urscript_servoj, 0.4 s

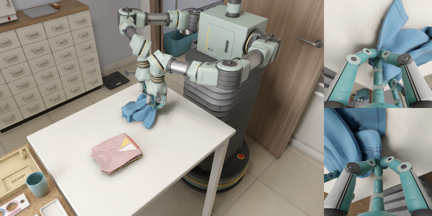R joints 99 33 -99 108 -111 94 27, 471 -115 909, 0 9 -100, -95 -31 -2, 2, tips 0 -6 147, 8 7 147, -8 6 147. L joints 96 13 -96 90 126 -96 -82, 500 -18 908, 0 -9 -100, 99 -12 1, 2, tips 0 8 147, 8 -5 148, -9 -5 147. Torso joints 307. Base. Camera 1070 662 1642, -51 -57 -65, -74 67 0
servoj([1.7195, 0.5801, -1.7274, 1.8767, -1.9444, 1.6479, 0.4693]) # right
rq_move(251) # right
set_thumb([0.000, -0.006, 0.147]) # right
set_index([0.008, 0.007, 0.147]) # right
set_middle([-0.008, 0.006, 0.147]) # right
servoj([1.6784, 0.2186, -1.6810, 1.5669, 2.1964, -1.6731, -1.4229]) # left
rq_move(251) # left
set_thumb([0.000, 0.008, 0.147]) # left
set_index([0.008, -0.005, 0.148]) # left
set_middle([-0.009, -0.005, 0.147]) # left
set_torso([0.307])
set_base([0.000, 0.000, 0.0000])

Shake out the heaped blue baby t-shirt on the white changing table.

servoj([1.7217, 0.5809, -1.7277, 1.8764, -1.9424, 1.6484, 0.4676]) # right
rq_move(196) # right
set_thumb([0.000, 0.021, 0.129]) # right
set_index([-0.023, -0.013, 0.120]) # right
set_middle([0.023, -0.013, 0.120]) # right
servoj([1.6806, 0.2180, -1.6785, 1.5645, 2.2008, -1.6765, -1.4229]) # left
rq_move(195) # left
set_thumb([0.000, -0.018, 0.129]) # left
set_index([-0.026, 0.015, 0.118]) # left
set_middle([0.023, 0.014, 0.120]) # left
set_torso([0.347])
set_base([0.000, 0.000, 0.0003])
